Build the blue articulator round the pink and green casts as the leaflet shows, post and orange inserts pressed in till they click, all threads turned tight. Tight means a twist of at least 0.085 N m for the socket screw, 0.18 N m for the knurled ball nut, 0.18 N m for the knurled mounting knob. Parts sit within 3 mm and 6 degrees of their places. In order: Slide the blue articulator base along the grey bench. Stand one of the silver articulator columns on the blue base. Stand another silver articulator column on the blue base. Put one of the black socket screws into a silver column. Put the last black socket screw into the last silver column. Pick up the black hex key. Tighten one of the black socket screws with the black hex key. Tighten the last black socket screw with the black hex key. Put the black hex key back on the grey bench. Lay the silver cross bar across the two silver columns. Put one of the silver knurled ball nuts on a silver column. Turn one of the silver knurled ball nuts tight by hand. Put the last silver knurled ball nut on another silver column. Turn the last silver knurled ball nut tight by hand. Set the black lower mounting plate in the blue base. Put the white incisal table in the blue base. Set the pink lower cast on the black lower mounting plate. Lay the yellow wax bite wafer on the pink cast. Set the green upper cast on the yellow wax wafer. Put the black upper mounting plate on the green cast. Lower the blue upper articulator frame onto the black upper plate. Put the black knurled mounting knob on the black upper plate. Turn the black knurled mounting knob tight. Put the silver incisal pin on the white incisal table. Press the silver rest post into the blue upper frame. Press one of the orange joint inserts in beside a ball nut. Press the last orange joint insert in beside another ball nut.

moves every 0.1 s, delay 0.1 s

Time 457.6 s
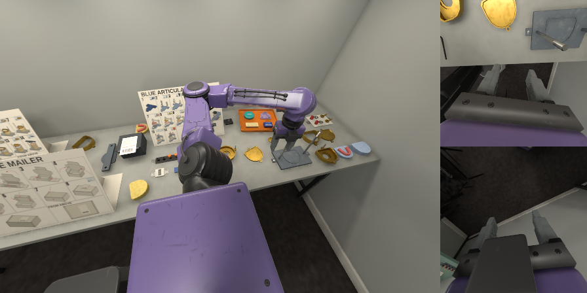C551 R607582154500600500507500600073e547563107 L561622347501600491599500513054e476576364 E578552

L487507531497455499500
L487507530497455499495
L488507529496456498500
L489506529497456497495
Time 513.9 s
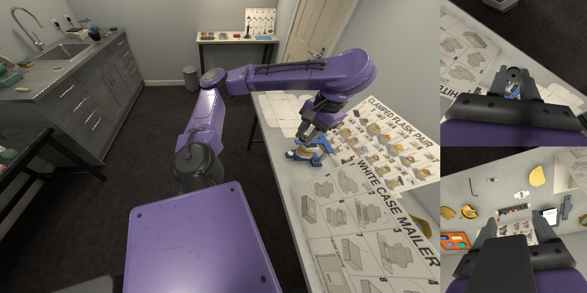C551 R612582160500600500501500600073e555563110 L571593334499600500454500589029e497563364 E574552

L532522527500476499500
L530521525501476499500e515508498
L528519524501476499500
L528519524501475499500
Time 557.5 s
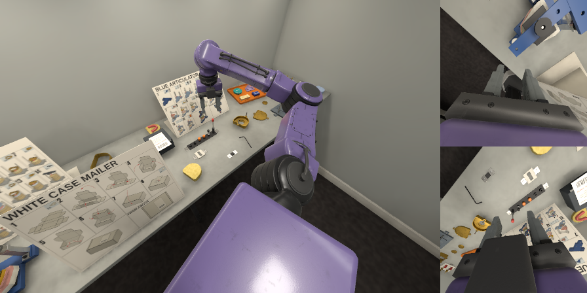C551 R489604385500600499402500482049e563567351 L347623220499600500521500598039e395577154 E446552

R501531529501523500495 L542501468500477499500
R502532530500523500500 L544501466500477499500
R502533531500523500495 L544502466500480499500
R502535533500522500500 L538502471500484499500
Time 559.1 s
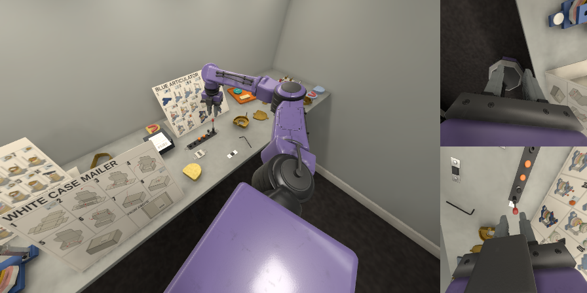C551 R489631409500600500406500534025e553568355 L371624202501600500482500598039e413571130 E446552

R498528503
R499525502
R499520500
R500512500
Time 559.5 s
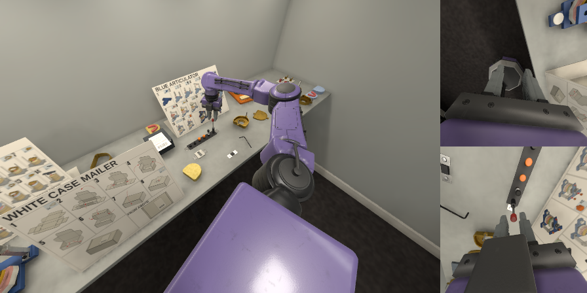C551 R489639410500600500406500533025e551570355 L371624202501600500482500598039e413571130 E446552

hold
hold
hold
R500499500500500500475
hold
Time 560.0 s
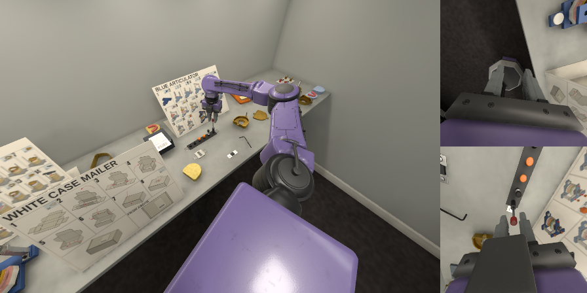C551 R489641410500600500406500533025e551570355 L371624202501600500482500598039e413571130 E446552

hold
hold
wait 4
R500491500e502501500
R500482500e503500499
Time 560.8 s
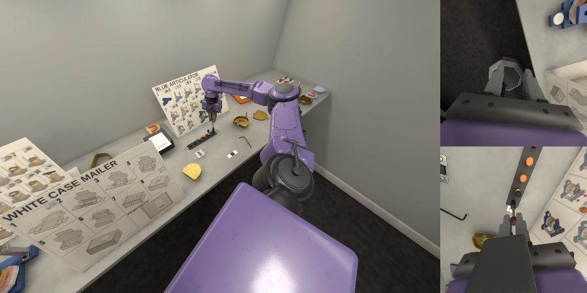C551 R489641410500600500406500533012e551570355 L371624202501600500482500598039e413571130 E446552

R501473500
R500468499
R500464499500498500500 L500499500
R500461497500496499500
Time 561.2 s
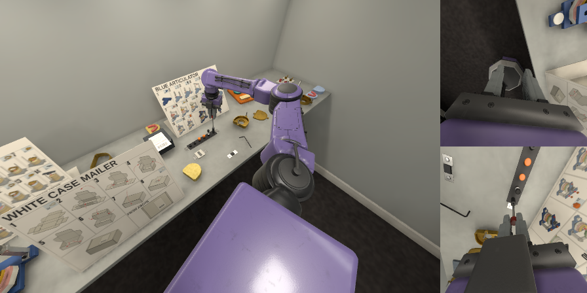C551 R489632410500600500406499533012e552568355 L371624202501600500482500598039e413571130 E446552

R500454490500490499500
R499448481500485499500 L500500500
R499445472500481500500
R500447467499478500500
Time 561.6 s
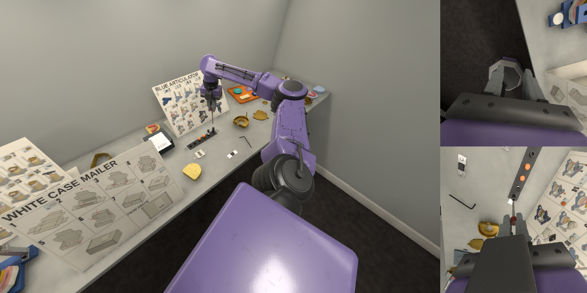C551 R489616406500600501402500522012e555566353 L371624202501600500482500598039e413571130 E446552

R500451465499477500500
R500455465499477499500
R499458465499477499500
R499459465499477499500
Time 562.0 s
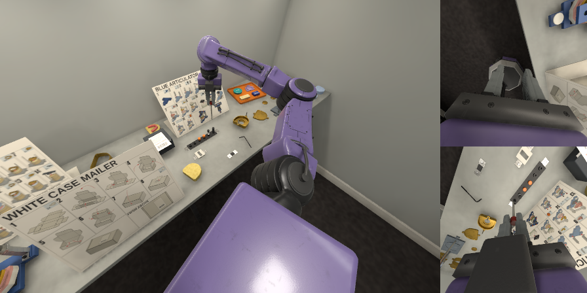C551 R488600395500600501400500496012e559564352 L371624203501600500482500598039e413571130 E446552

R499459465499476499500
R499459464500476500500
R498457462500476500500
R498455460499477500500
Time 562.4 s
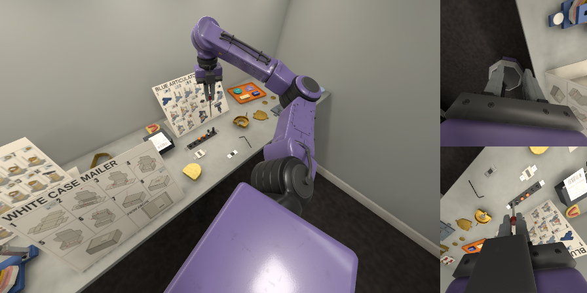C551 R488586383500600501405500469012e560561351 L371624203501600500482500598039e413571130 E446552

R498454459499479499500
R499455460499481499500
R499463466500486499500e499474494
R499473474499490499500
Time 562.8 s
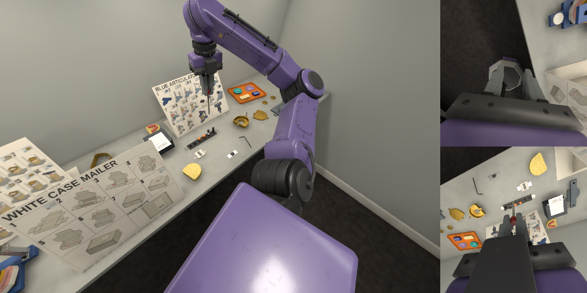C551 R488570370500600501415500447012e559555350 L371624203501600500482500598039e413571130 E446552

R500484485
R500493494499498500500
hold
hold
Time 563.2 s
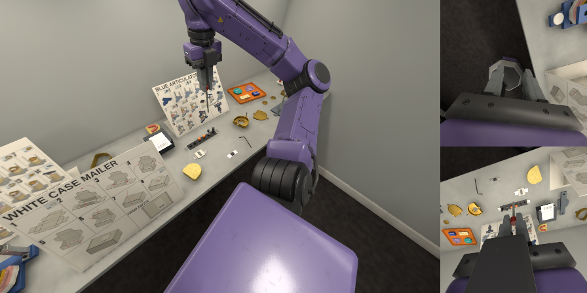C551 R488565365500600500419500442012e559551349 L371624203501600500482500598039e413571130 E446552

R500500500
hold
B501500504
B502500511
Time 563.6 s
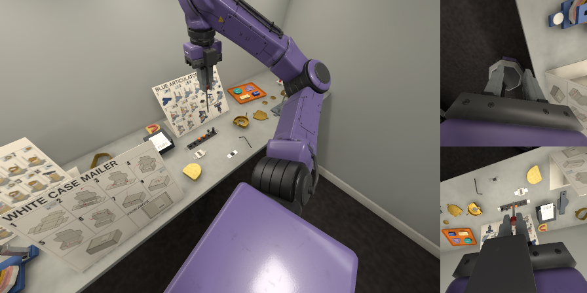C551 R488565364500600500419500442012e559551349 L371624203501600500482500598039e413571130 E446552

B503500521
B504500529
R498500499 B505500537
L500500498 B507500545
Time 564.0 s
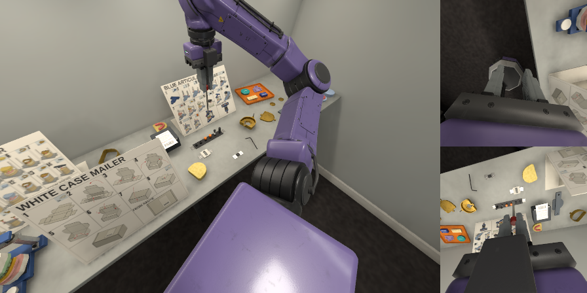C551 R488565364500600500419500442012e561551348 L371624202500600500482500598039e411571131 E446552

B508500553
L500500499500499500500 B509501560
R499500500500499500500 B510501566
L500500499 B511501571
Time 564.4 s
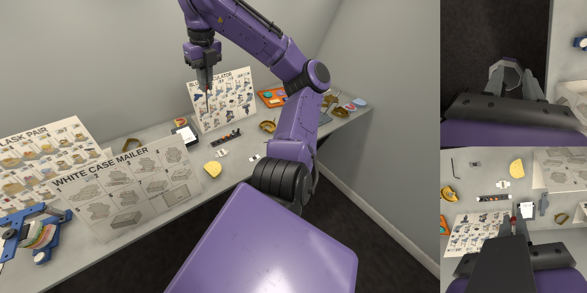C551 R487565364500600500419500442012e563551348 L371624202500600500482500598039e411571132 E446552

B512501575
B512501580
R499499499 L500500499 B513501584
B513501587
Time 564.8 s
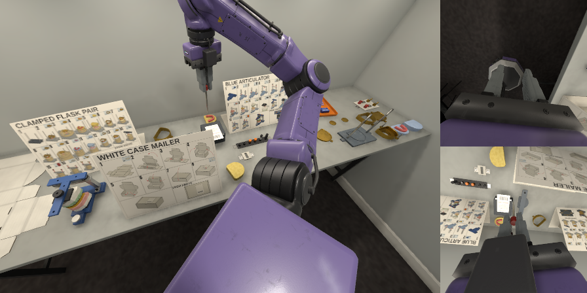C551 R487565364500600500419500441012e559551349 L371624202500600500482500598039e413571129 E446552

B513501589
B513501591
B514501591
B514501590
